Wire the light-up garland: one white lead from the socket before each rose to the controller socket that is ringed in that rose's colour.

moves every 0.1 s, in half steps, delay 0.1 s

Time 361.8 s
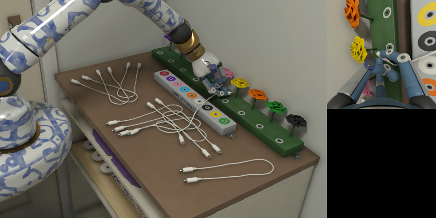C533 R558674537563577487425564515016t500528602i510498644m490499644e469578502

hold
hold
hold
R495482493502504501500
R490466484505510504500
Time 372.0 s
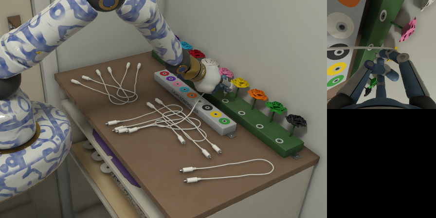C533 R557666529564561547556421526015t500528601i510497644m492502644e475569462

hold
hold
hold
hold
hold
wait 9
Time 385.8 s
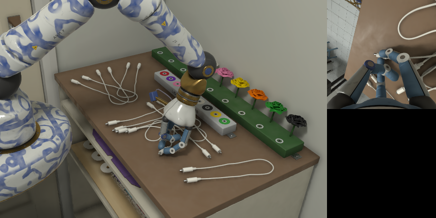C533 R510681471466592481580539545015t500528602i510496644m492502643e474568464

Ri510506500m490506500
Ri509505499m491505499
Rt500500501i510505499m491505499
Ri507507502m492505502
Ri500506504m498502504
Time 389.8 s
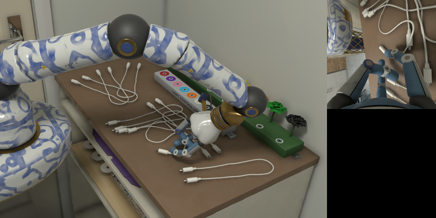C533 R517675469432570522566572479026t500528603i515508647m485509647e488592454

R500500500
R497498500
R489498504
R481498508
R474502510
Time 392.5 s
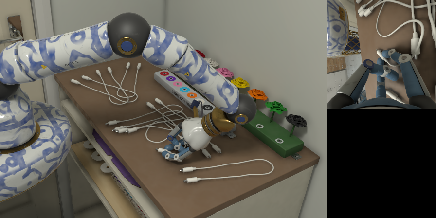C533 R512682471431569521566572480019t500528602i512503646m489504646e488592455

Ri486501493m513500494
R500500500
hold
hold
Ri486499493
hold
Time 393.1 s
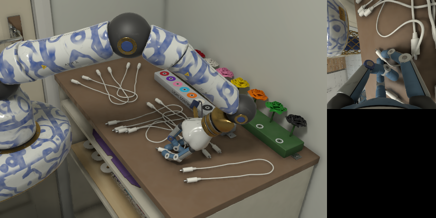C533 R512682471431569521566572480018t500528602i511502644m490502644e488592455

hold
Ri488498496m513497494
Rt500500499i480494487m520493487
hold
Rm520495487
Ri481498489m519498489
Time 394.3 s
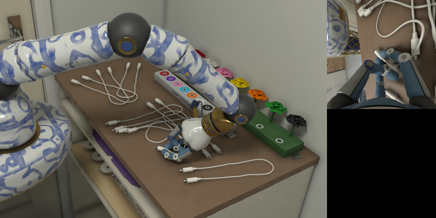C533 R512682471431569521566572480017t500528603i511498643m490499643e488592455

R515424525510494475500
R529416547517490460500
R539424563523486444500
R545440572524482435500
R546456576521478430500
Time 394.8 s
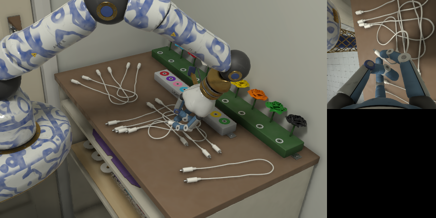C533 R520664482457586527588546494016t500528602i510498643m491499643e478573456

R548466577518478427500
R547474579516476426500
R548482577514476426500
R551488580509478425500
R553494581505478424500
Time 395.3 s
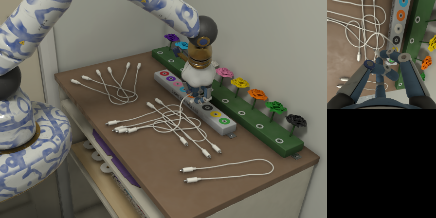C533 R534657502510593535597483517016t500528603i510498643m491499643e462557458

R556502584500480423500
R561510583499482425500
R564524583497484433500
R565538576496488445500
R551542557498494465500
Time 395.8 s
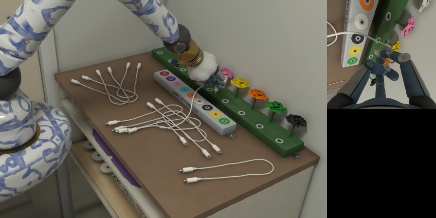C533 R551659523557572539565431533016t500528602i510498643m491499643e463558464

R535538533499498482500
R520524514
R506512505500500497500
hold
hold
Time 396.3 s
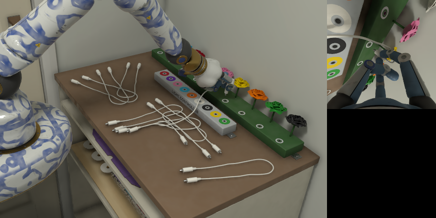C533 R558665530565565540555424535016t500528603i510498643m491499643e471566472

hold
hold
hold
hold
hold
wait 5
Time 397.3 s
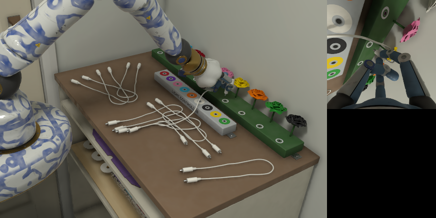C533 R558665530565565540555424535016t500528603i510498643m491499643e471566472

hold
hold
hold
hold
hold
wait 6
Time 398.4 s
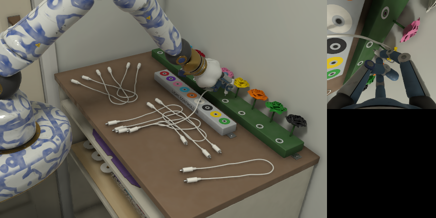C533 R558665530565565540555424535016t500528603i510498643m491499643e471566472

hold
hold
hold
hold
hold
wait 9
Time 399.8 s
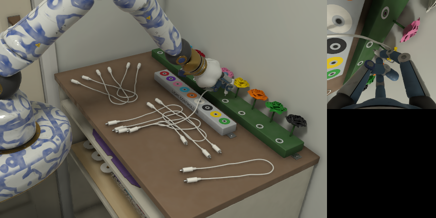C533 R558665530565565540555424535016t500528602i510498643m491499643e471566472

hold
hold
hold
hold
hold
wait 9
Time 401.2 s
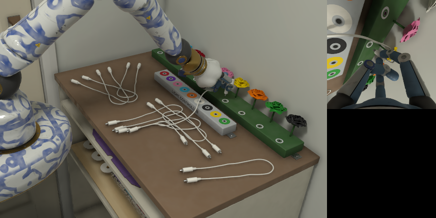C533 R558665530565565540555424535016t500528602i510498643m491499643e471566472

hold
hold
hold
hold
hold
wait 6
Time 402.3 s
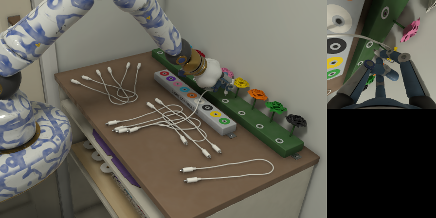C533 R558665530565565540555424535016t500528603i510498643m491499643e471566472

R500506497509500489500
R499514494518498478500
R499520494518498478500
R498518499513500484500
R497518500506500492500
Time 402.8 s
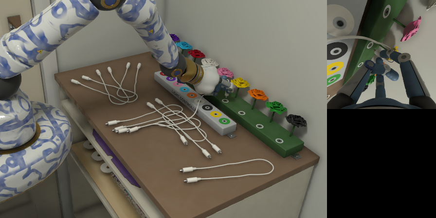C533 R558667529571554545546416528016t500528602i510498643m491499643e476570465

R497516500
R500514500
R500510500
R498510499
R498512499
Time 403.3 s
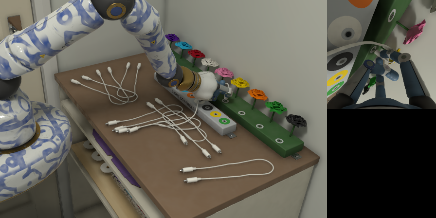C533 R558671529573550546543413526016t500528603i510499643m491499643e479574464

R498512499500500500500t500500499
Rm518496489
Rt500500499i481495489
Ri481495488m518494489
hold
hold
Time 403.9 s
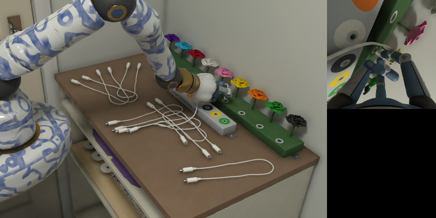C533 R557672529573549547542413526016t500528601i511501643m491501643e479575464

R500510500
hold
R500510500
hold
R500510500
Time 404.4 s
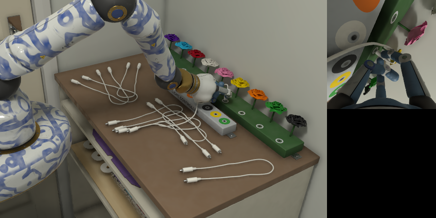C533 R557672529574549547542413526016t500528601i510501643m491502643e480575464

hold
hold
Ri509505499m491505499
Rt500500501
Ri510505498m490505498
Ri510505499m492504500
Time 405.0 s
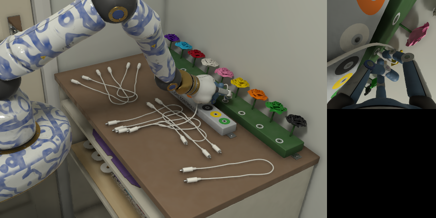C533 R557673529573550547542413526019t500528601i512503642m489503642e480576464

Ri502502502m499502502
Ri496500504m502501504
Ri493499503m504500503
Ri496500502m503500502
Ri498500502
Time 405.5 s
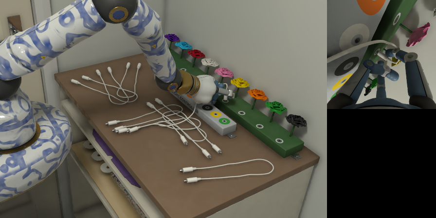C533 R557673529573550546543413526028t500528602i517508645m483508645e480576464

Ri498501502m501500501
Ri498501502
Ri497501501
hold
Ri498499499
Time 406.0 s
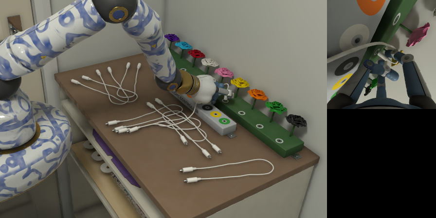C533 R557673529573550546543413526026t500528602i515509647m484508646e480576464

Ri500498498
R501498498i501497497
R500488497495500506500i502497497
R497476497493500512500i503499498
R494474501491500514500i503501500
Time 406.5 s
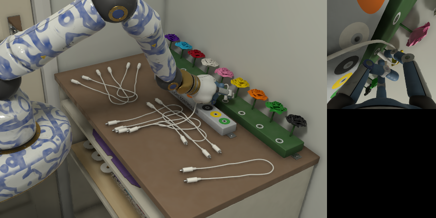C533 R557673529572552546544414527025t500528602i515507645m485508646e479574464

R496482499492502509500i501502502
R498490499i499502502
R499496502499500502500
hold
hold
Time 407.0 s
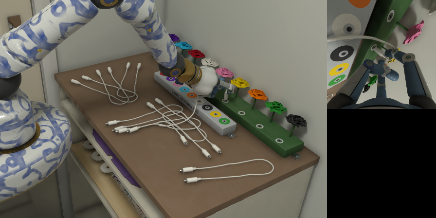C533 R556669528569558543550419531027t500528602i516508646m485508646e475569467

Ri491496500m508496500
Ri481490488m519490488
Ri481489488m519489488
Ri483490487m517490487
Ri481493486m519493486
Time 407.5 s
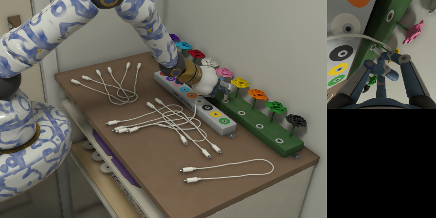C533 R556668529569558543550419531013t500528602i507502643m493502643e475569467

Rm520495486
hold
Rt500500499
Ri481496486
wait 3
R501508498
R503512500
